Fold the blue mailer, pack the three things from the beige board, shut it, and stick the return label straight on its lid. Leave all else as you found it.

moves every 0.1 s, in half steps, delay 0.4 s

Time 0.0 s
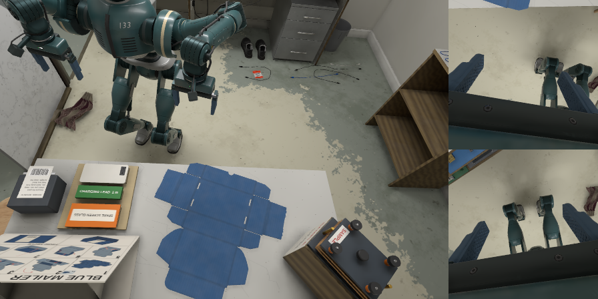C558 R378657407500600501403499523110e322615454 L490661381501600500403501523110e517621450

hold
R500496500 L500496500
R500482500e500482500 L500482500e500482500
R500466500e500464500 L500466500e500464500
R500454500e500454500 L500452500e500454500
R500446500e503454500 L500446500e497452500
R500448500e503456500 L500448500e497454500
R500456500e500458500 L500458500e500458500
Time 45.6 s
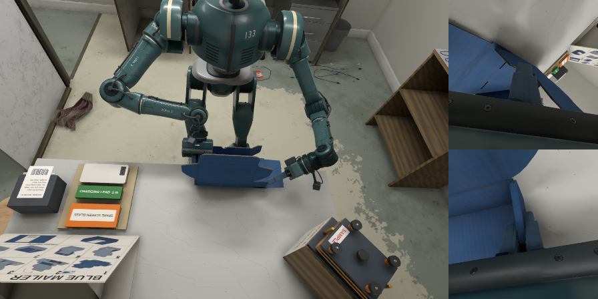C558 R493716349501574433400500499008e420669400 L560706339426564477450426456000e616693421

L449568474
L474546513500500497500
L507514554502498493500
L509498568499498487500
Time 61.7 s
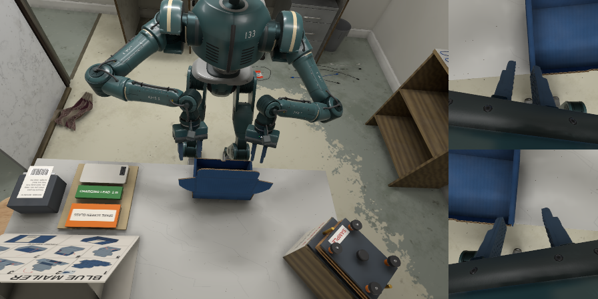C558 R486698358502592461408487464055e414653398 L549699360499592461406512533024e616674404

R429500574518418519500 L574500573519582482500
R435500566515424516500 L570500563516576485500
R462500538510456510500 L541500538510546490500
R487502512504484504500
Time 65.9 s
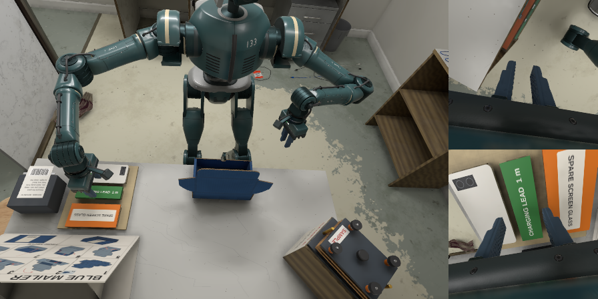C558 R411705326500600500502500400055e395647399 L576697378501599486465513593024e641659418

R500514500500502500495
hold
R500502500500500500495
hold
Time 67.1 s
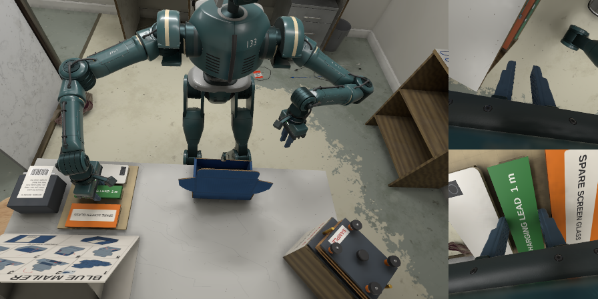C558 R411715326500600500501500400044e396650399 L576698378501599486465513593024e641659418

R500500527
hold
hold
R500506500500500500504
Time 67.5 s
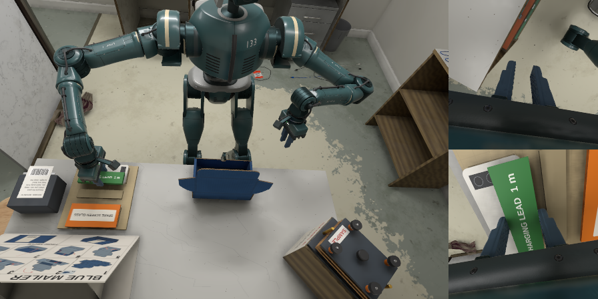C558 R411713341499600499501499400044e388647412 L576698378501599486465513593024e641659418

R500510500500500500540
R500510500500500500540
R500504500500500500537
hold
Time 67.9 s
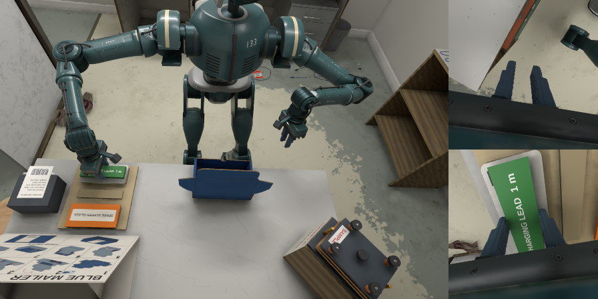C558 R411713344500600500501500400044e387647414 L576698378501599486465513593024e641659418

hold
hold
hold
hold
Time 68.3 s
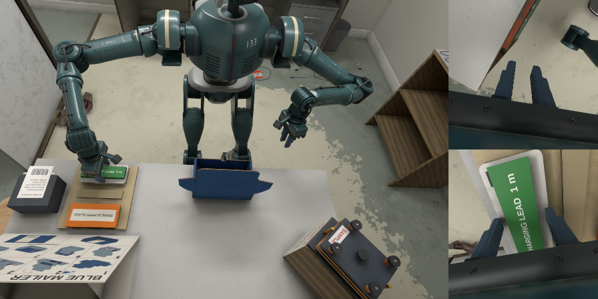C558 R411715344500600500501500400068e387647414 L576698378501599486465513593024e641659418

hold
R500506500
R500512500
R500516500
R500514500500500500493
R500508500
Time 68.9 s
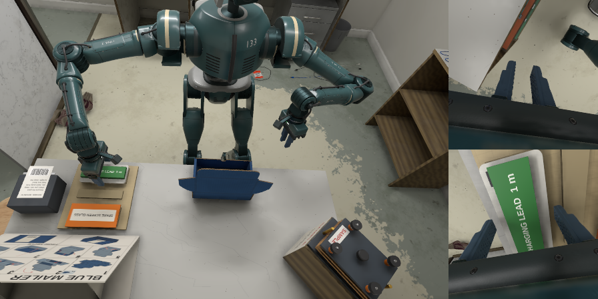C558 R411715344500600500501500400087e388647414 L576698378501599486465513593024e641659418

R500504500
R500502500500500500493
hold
R500500500500500500493
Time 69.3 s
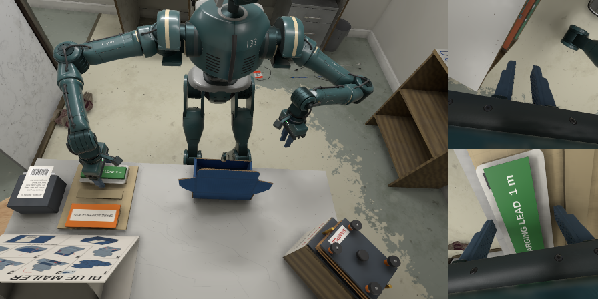C558 R411717344500600500501500400085e388648414 L576698378501599486465513593024e641659418

hold
hold
R500498500500500500504
R500488500
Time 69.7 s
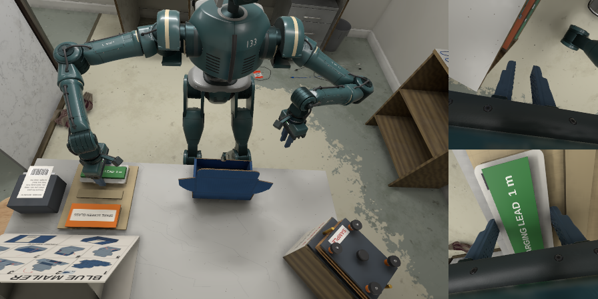C558 R411718344500600500501500400075e388648414 L576698378501599486465513593024e641659418

R500480497
R500482489
R501488477
R502494455e517500460
R501496434
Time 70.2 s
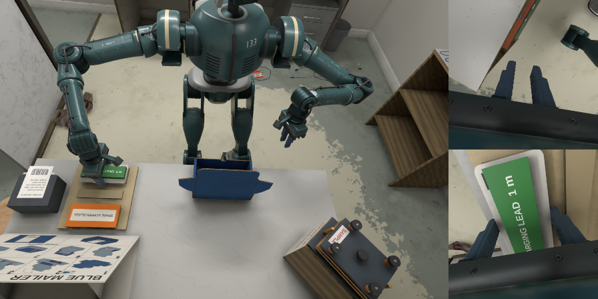C558 R411717344500600500501500400075e388648414 L576698378501599486465513593024e641659418

R500498409
R501500398
R501500398
R502498405
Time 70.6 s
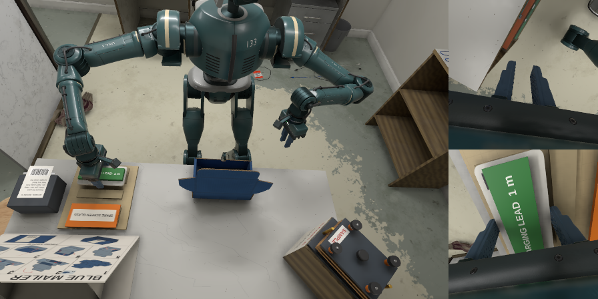C558 R411715339500600500501500400075e389648410 L576697378501599486465513593024e641659418

R502498411
R501498436500500500500
hold
R499498496
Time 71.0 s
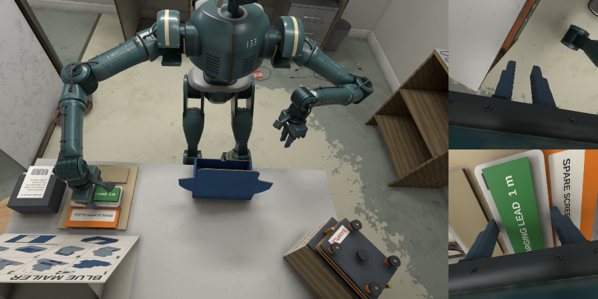C558 R411715319500600501501501400075e401651392 L576698378501599486465513593024e641659418

hold
hold
R500504500
R500512500500500500517
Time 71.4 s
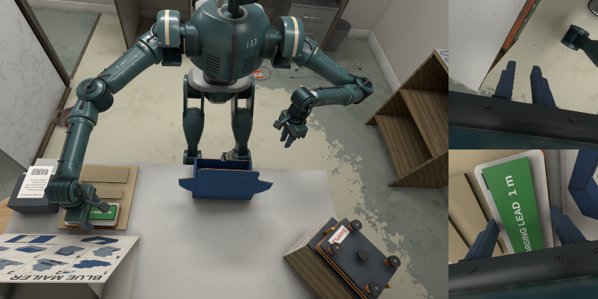C558 R411714306500600501501501400075e414652380 L577698378501599486465513593024e641659418

R500512500
hold
hold
hold
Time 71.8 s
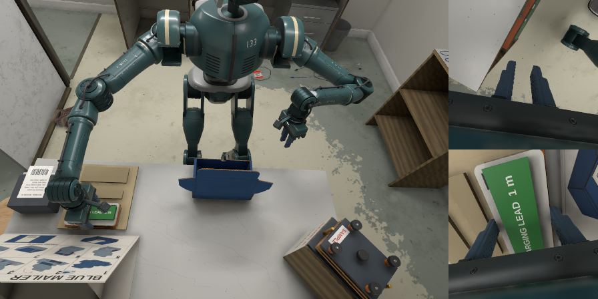C558 R411715306500600500501500400075e414652380 L576698378501599486465513593024e641659418

R500504500
R500506500
R500508500
R500508500
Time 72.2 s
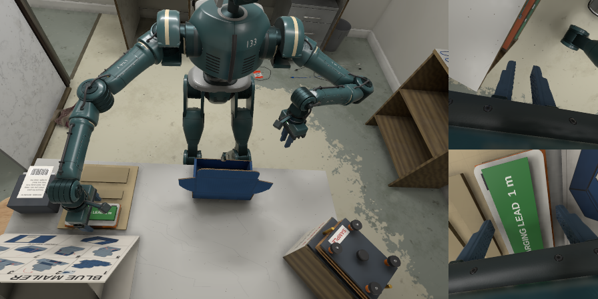C558 R411716306500600500501500400092e414653380 L576698378501599486465513593024e641659418

R500506500
hold
R500500500500500500493
hold
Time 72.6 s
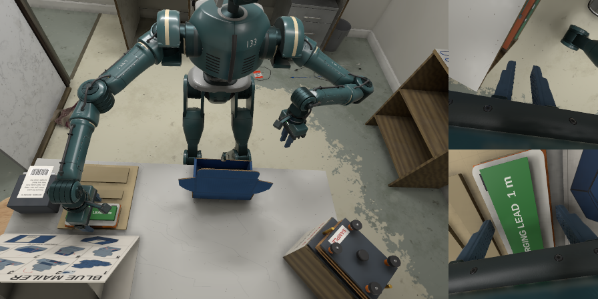C558 R411718306500600500501500400092e414653380 L576698378501599486465513593024e641659418

R500500500500500500493
R500500500500500500493
R500500500500500500493
hold
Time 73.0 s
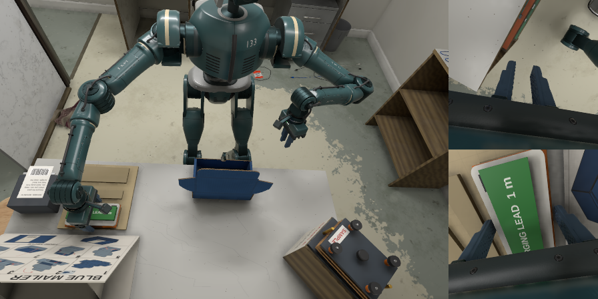C558 R411718306500600500501500400085e415654380 L576698378501599486465513593024e641659418

R500500500500500500493
hold
hold
R500486500
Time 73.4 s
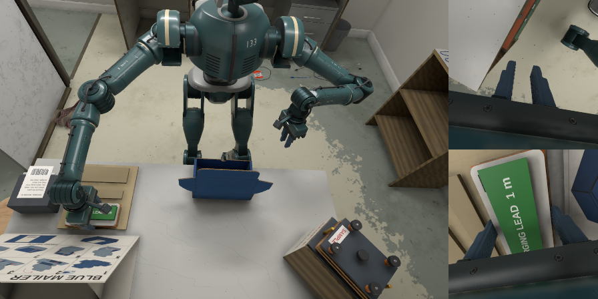C558 R411718306500600500501500400077e415654380 L576698378501599486465513593024e641659418

R500464500
R500434500e487462504
R500412500e487454507
R499428501
R500468500500500500500
hold
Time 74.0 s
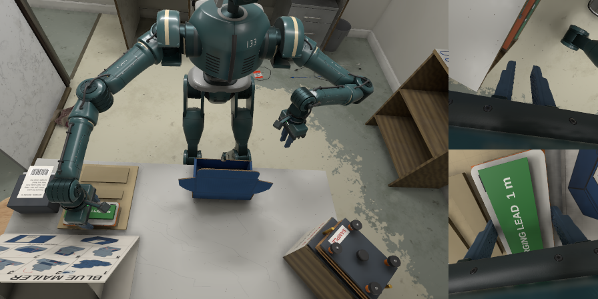C558 R411713306500600500501500400076e414652380 L576698378501599486465513593024e641659418

hold
R520496530
R540496564499498501500
R551496587499496501500
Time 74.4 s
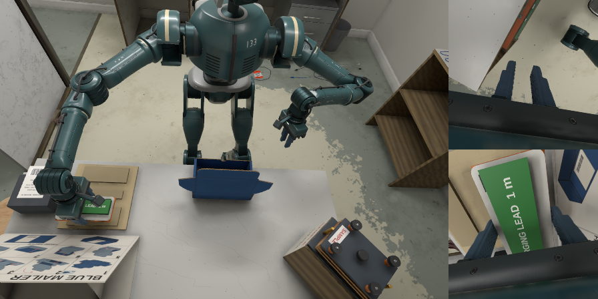C558 R411702306500600500501500400076e412646381 L576698378501599486465513593024e641659418

R557496594501496499500
R562496598501496499500
R561496601501496499500
R561496601500496500500
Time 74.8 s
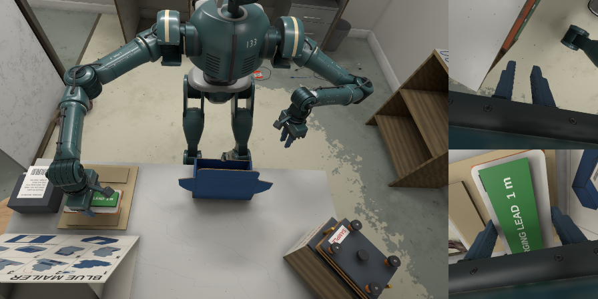C558 R417702314499600499502499400076e405646387 L576698378501599486465513593024e641659418

R563498600500496500500
R560498594501496499500
R558496591501496499500
R553496587e486492526
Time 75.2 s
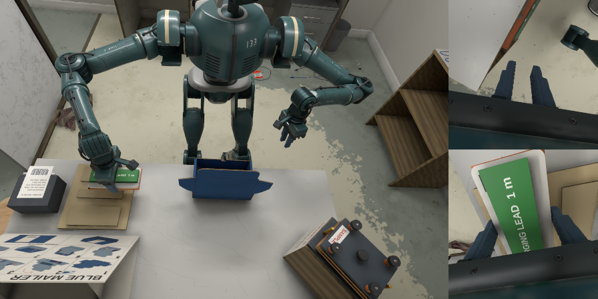C558 R430702335500600500505500400076e395646400 L576698378501599486465513593024e641659418

R554498584500496500500e489490518
R540498564
R519498532
R504498507501500499500
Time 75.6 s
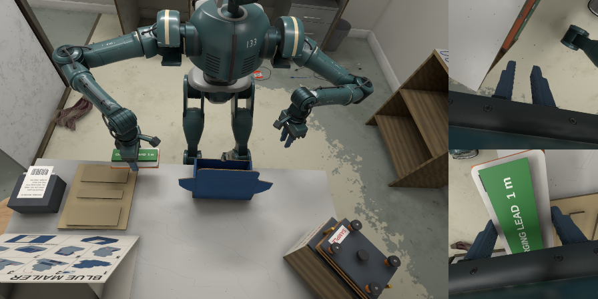C558 R442702356500600500508500400076e390646408 L576698378501599486465513593024e641659418

hold
hold
B495501497
B484503488
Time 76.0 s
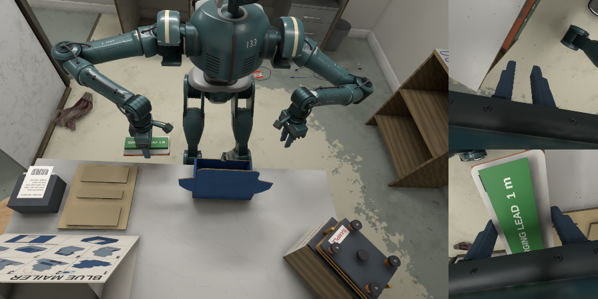C558 R449701366500600500509500400076e389644411 L576697378501599486465513593024e641659418

B470505477
B461506471
R500496503 B464506473
B478504483
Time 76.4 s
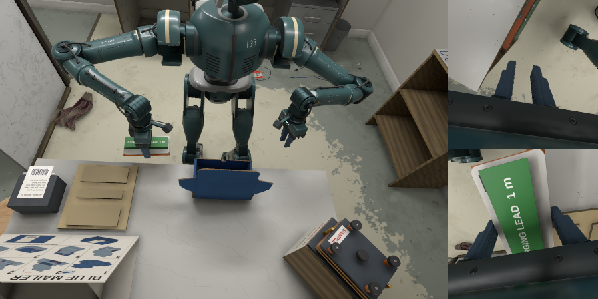C558 R448702368500600500509500400076e389644412 L576698378501599486466513593024e641659419

hold
hold
hold
hold
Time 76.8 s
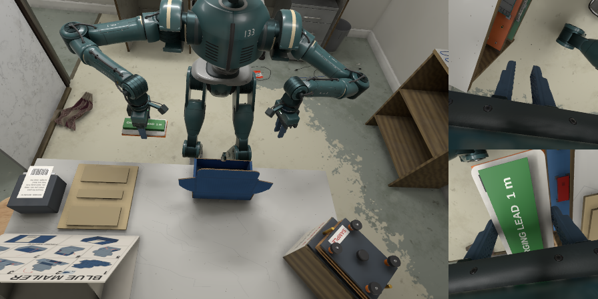C558 R443701389500600500501500400076e387644435 L571697390500599486473514595024e639659424

hold
hold
R552498482
R603496464
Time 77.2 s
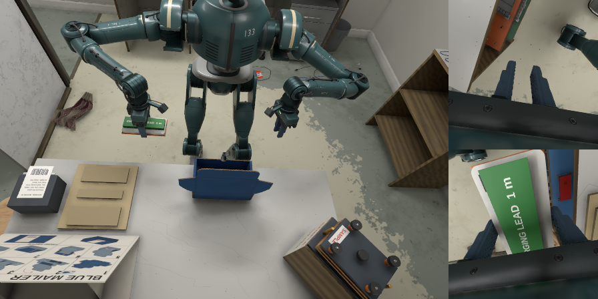C558 R443701389500600500501500400076e387645438 L571698389500599486473513595024e639659424

R628496452
R622496452
R616496452e584504397
R612496447e588500410
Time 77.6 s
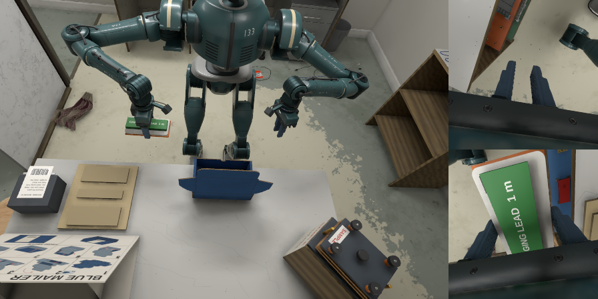C558 R450701386500600500501500400076e388645434 L571697389500599486473514595024e639659424

R608496446e593502421
R604498444e592502434
R597498443e597498443
R594500440
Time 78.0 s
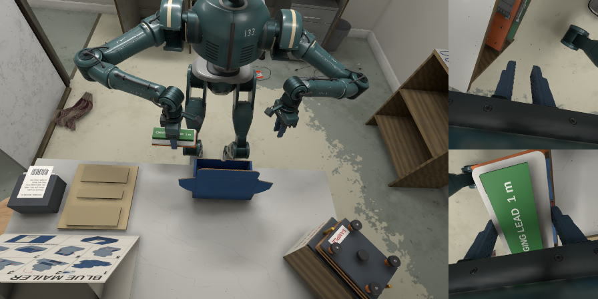C558 R475701376500600501501501400076e405648409 L571698389500599486473513595024e639659424

R591500437
R586502434
R583502428
R573502432
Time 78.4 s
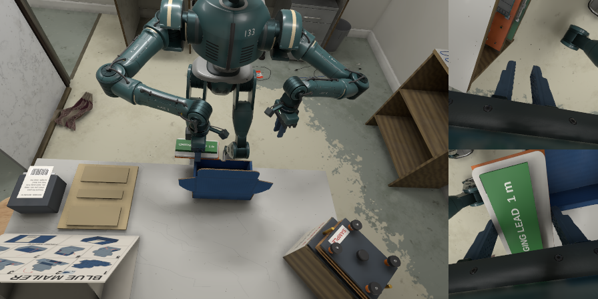C558 R497701364499600501501501400076e426648394 L571697389500599486473513595024e639659424

R545500458
R515498484
hold
hold
